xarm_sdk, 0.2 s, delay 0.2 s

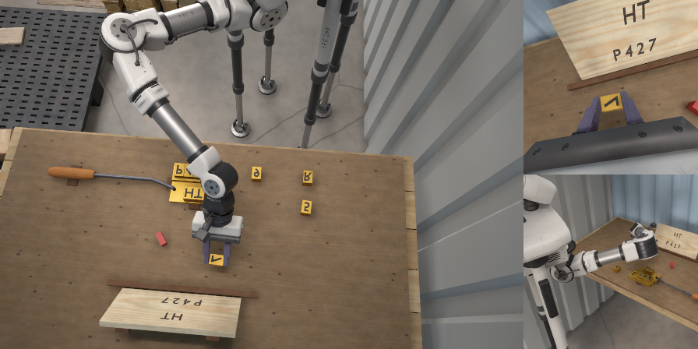R 827 166 858, 61 21 -77, 32 -95 0, 36. Base. Camera 923 332 1878, -31 -15 -94, -44 90 0
arm.set_servo_cartesian([827.1, 166.3, 857.8, 179.7, -39.9, 19.1])
arm.set_gripper_position(275)
base.move(0.0, 0.0, 0.0)

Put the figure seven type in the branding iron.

arm.set_servo_cartesian([779.1, 137.5, 882.4, 179.9, -39.8, 41.4])
arm.set_gripper_position(0)
